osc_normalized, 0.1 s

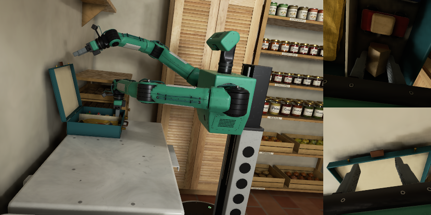R 837 -114 402, 87 0 -50, 0 -100 0, 68. L 611 -220 29, -1 0 -100, 0 -100 0, 37. Base. Camera 499 1226 473, -11 -97 -24, -99 8 11

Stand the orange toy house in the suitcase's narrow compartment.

[0.000, 0.000, 0.000, 0.000, 0.000, 0.000, -0.24, 0.000, 0.000, 0.000, 0.000, 0.000, 0.000, 0.06, 0.000, 0.000, 0.000]
